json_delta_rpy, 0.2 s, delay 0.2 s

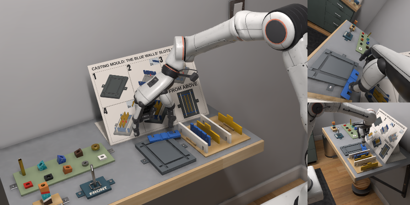R 609 219 73, -1 0 -100, 17 99 0, 71, tips 22 5 176, 22 133 178, 9 62 106, -14 57 94, -30 55 85. Camera -462 752 803, 79 -40 -47, -48 -87 -8

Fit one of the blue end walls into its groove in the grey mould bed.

{"arm": {"position": {"x": -0.3, "y": -3.5, "z": 0.0}, "rotation": {"roll": 0.1, "pitch": -0.2, "yaw": -8.4}, "grip": 0.32, "thumb": {"thumb_x": 0.0, "thumb_y": 3.4, "thumb_z": -5.8}, "index": {"index_x": 0.0, "index_y": -8.5, "index_z": -3.8}}}
